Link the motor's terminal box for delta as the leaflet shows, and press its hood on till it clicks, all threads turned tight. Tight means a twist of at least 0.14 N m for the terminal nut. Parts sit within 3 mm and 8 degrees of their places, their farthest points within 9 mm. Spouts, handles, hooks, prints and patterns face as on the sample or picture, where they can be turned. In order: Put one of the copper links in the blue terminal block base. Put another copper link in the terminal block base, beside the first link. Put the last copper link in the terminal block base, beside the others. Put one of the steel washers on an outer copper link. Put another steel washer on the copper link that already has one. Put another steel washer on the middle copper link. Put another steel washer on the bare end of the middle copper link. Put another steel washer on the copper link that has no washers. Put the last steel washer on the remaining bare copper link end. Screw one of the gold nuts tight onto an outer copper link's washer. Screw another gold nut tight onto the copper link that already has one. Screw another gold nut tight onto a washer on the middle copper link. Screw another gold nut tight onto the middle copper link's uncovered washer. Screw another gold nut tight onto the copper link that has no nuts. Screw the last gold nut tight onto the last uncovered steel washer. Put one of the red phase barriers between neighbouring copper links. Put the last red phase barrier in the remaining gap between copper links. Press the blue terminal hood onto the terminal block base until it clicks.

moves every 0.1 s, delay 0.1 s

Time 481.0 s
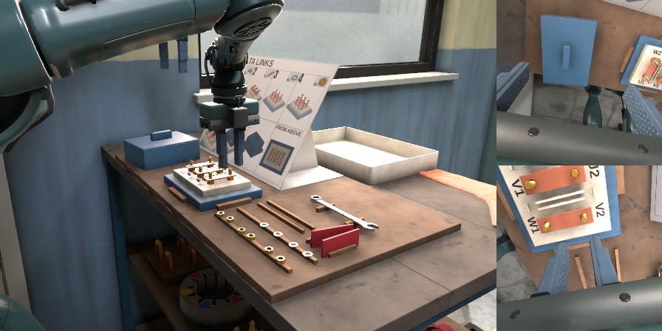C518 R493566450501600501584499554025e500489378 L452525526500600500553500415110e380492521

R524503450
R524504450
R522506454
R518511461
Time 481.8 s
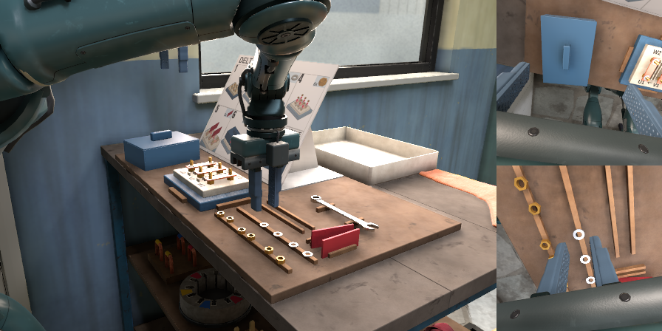C518 R508576421501600500585499553025e507492352 L452525526500600500553500415110e380492521

R500510500
hold
hold
hold
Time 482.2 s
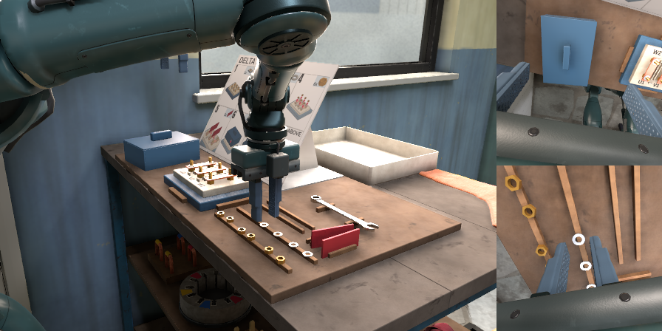C518 R508578421501600500585499553025e507493352 L452525526500600500553500415110e380492521

R499503501
R499506501
R499508501
R500508501e500501503
R500507500e500501503
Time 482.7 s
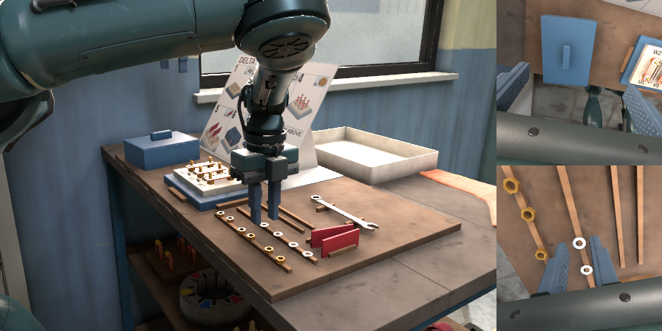C518 R507580421501600500585499553025e507494353 L452525526500600500553500415110e380492521

R500505500e500501501
R500503500e500500501
hold
hold
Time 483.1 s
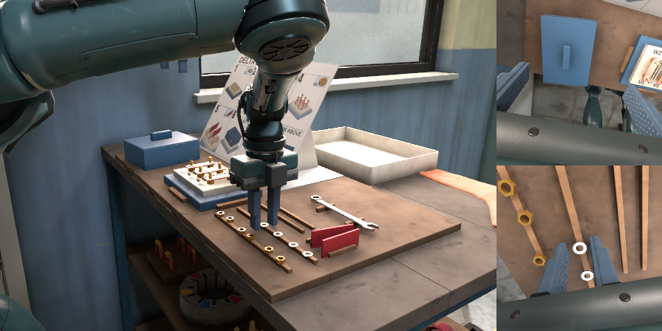C518 R507583421501600500585499553025e507494354 L452525526500600500553500415110e380492521

R500500500500499500486
hold
hold
hold
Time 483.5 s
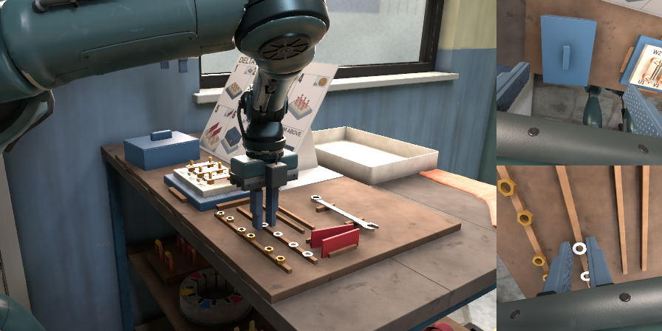C518 R507583422501600500584499554015e507494354 L452525526500600500553500415110e380492521

R500499500
R500496500
R500491500
R500483500
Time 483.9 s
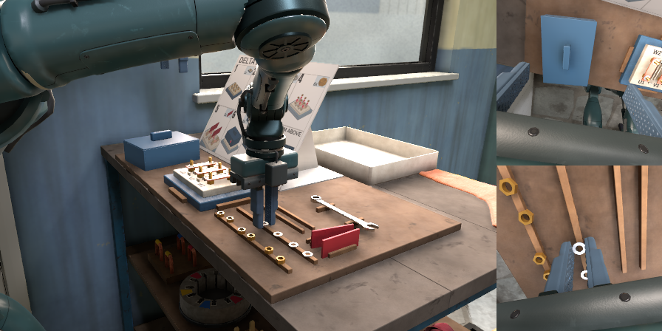C518 R507581422501600500584499554015e507494354 L452525526500600500553500415110e380492521

R500476501
R497470504
R493468510
R485473522
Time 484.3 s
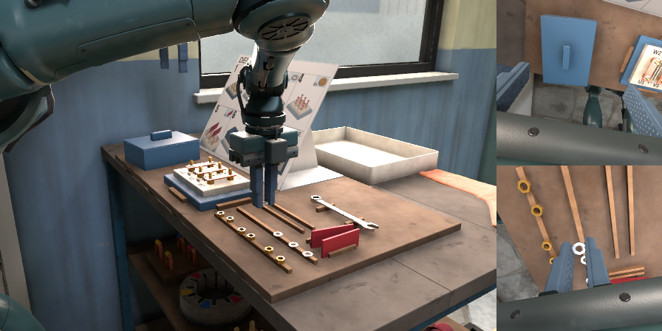C518 R506569423501600500584499554015e506488353 L452525526500600500553500415110e380492521

R477482532
R472492539e493493538
R470498541e491497542
R469500542e489500543
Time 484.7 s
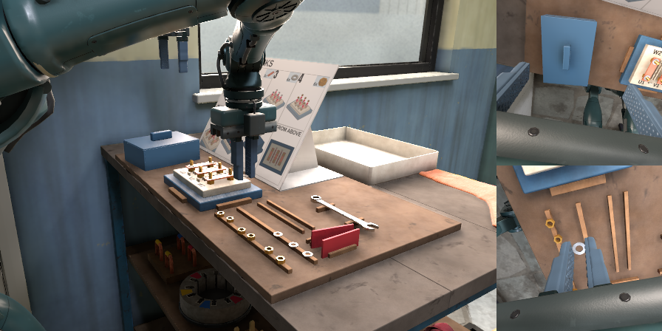C518 R495564438501600500584500554015e503485368 L452525526500600500553500415110e380492521

R469500542e487502542
R470500542e485503541
R471501540e483505539
R474501536
